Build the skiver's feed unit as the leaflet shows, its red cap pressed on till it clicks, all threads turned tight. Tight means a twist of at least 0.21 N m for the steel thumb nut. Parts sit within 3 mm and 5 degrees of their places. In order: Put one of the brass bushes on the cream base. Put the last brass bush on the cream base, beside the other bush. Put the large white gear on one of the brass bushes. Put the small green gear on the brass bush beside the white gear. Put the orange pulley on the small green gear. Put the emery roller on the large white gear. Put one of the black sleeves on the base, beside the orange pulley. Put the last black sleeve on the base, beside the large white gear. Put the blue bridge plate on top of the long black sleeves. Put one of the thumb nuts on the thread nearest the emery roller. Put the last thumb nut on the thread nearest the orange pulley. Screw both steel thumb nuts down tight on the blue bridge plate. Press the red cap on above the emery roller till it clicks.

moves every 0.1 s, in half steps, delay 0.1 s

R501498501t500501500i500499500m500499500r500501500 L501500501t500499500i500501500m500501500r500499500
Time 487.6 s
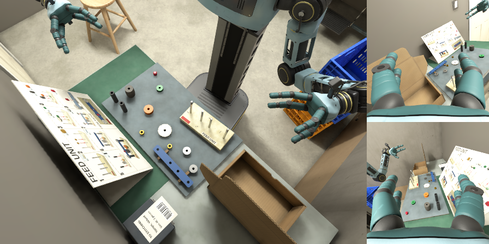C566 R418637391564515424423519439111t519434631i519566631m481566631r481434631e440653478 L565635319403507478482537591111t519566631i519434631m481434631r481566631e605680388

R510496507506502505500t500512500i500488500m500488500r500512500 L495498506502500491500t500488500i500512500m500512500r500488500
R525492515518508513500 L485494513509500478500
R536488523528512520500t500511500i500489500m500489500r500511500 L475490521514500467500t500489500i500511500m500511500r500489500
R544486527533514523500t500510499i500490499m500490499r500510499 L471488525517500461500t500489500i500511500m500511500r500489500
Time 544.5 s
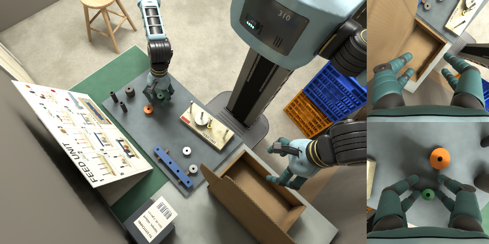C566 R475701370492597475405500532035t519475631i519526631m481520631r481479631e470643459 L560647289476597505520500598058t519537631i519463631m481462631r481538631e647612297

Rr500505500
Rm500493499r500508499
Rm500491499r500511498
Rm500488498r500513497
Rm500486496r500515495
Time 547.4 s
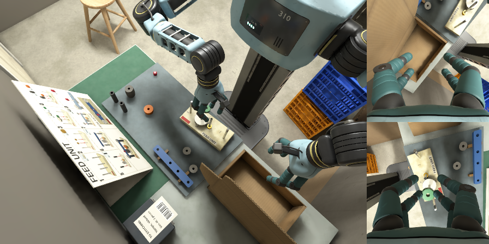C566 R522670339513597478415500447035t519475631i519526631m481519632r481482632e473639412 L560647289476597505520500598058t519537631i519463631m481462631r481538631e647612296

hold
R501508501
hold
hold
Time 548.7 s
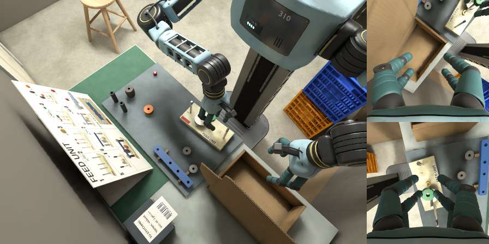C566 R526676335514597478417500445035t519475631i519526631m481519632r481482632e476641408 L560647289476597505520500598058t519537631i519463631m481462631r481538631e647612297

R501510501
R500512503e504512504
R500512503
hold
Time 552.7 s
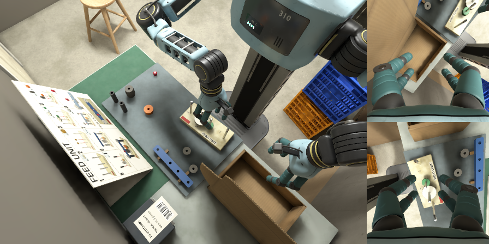C566 R522671336514596477415500448043t519470631i519530631m481530631r481470631e474640410 L560647289476597505520500598058t519537631i519463631m481462631r481538631e647611297

R376512546496558499500
R373528546496560499500
R370534546496556499500
R372538545496554499500
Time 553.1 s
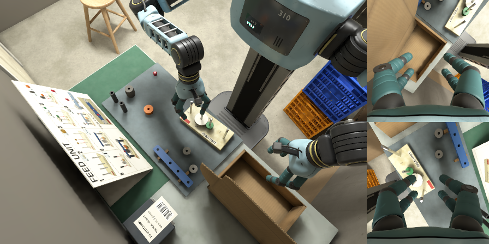C566 R503670342507595471403500475043t519470631i519530631m481530631r481470631e468640424 L560647289476597505520500598058t519537631i519463631m481462631r481538631e647611297

R370538546496554502500
R373538546496554502500
R381540543494558503500
R394544538494558503500
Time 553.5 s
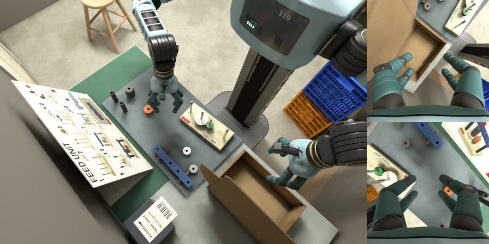C566 R481676349498595468400500506043t519470631i519530631m481530631r481470631e466640439 L560647289476597505520500598058t519537631i519463631m481462631r481538631e647611297

R415552530496544502500
R437560524
R460570514
R478570509
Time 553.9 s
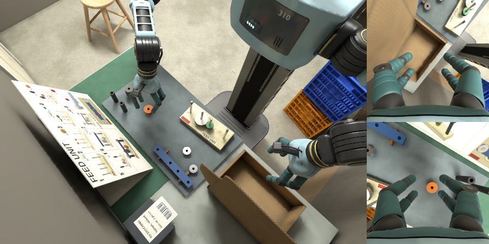C566 R466684354490594467405501532043t519470631i519530631m481530631r481470631e467641448 L560647289476597505520500598058t519537631i519463631m481462631r481538631e647611297

R490552507
R497528506
hold
hold
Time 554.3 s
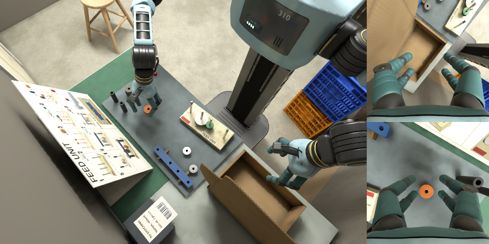C566 R463694355489594467405500532043t519470631i519530631m481530631r481470631e468643449 L560647289476597505520500598058t519537631i519463631m481462631r481538631e647611297

hold
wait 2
R501498499
hold
hold
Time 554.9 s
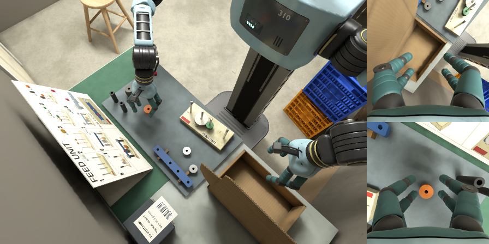C566 R463694355489594467405500532043t519470631i519530631m481530631r481470631e468643449 L560647289476597505520500598058t519537631i519463631m481462631r481538631e647611297

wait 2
R506502503
R510508501
R510516501
R507524501
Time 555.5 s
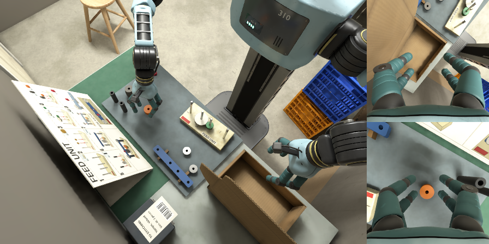C566 R463695354489594467405500532043t519470631i519530631m481530631r481470631e468644449 L560647289476597505520500598058t519537631i519463631m481462631r481538631e647611297

R503528503
R501530501
R500520503
R501510501
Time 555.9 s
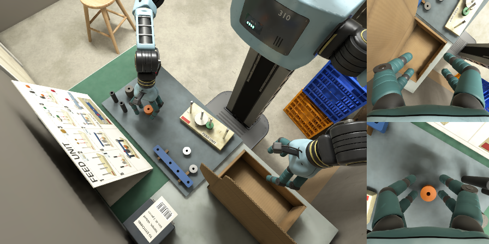C566 R464699354489594468405500532043t519470631i519530631m481530631r481470631e469645449 L560647289476597505520500598058t519537631i519463631m481462631r481538631e647611297

hold
hold
hold
Rm500491500r500509500
hold
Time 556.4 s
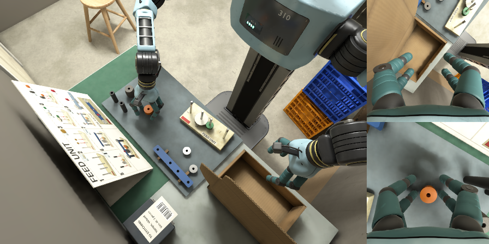C566 R464700354489594467405500532043t519470631i519530631m481530631r481470631e469645449 L560647289476597505520500598058t519537631i519463631m481462631r481538631e647611297

hold
Rm500495500r500505500
Rm500492499r500508499
Rm500489498r500511498
Rm500487497r500514497
Rm500484496r500516495
Rm500482495r500518494
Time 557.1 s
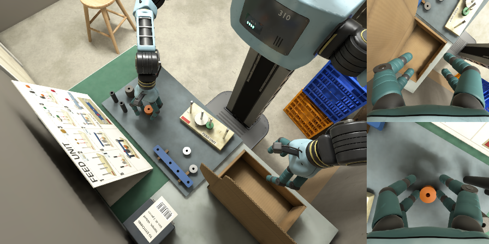C566 R464700354489594467405500532043t519470631i519530631m481523632r481477632e469645449 L560647289476597505520500598058t519537631i519463631m481462631r481538631e647611297

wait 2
R504468501
R510434501
R527402495
R549394491501498501500
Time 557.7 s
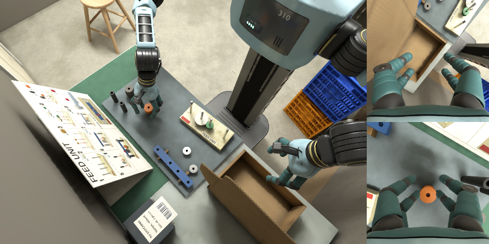C566 R465692354489594467405500532043t519470631i519530631m481524632r481477632e468643449 L560647289476597505520500598058t519537631i519463631m481462631r481538631e647611297

R573404483501484501500
R591420478500472500500
R609436473500464500500
R621446473500464500500
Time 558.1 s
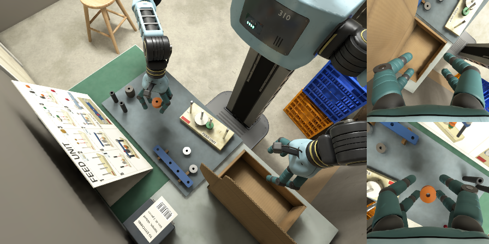C566 R476679351491594466403499524043t519470631i519530631m481524632r481477632e467641445 L560647289476597505520500598058t519537631i519463631m481462631r481538631e647611297

R628450471500464500500e505506423
R630452471500466500500e511508415
R632454469501466499500
R629454469501466499500
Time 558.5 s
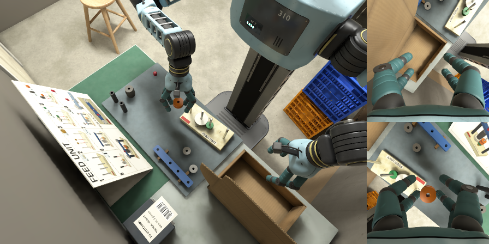C566 R500670346498594466400499502043t519470631i519530631m481524632r481477632e468641429 L560647289476597505520500598058t519537631i519463631m481462631r481538631e647612297

R618462473500466497500
R604472476499466499500
R584496482499474499500
R566520487
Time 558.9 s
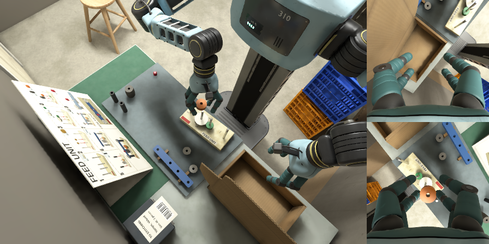C566 R516665341504594466401499485043t519470631i519530631m481524632r481477632e471641418 L560647289476597505520500598058t519537631i519463631m481462631r481538631e647612296

R542544493
R525556496
R513546501
hold
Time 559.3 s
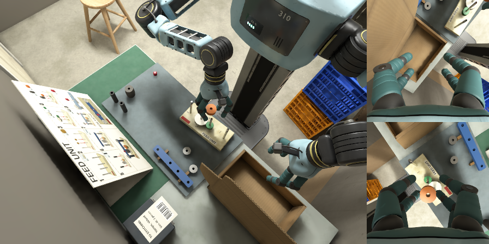C566 R524672340506594466402499481043t519470631i519530631m481524632r481477632e474643414 L560647289476597505520500598058t519537631i519463631m481462631r481538631e647612296

hold
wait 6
R497500503
hold
hold
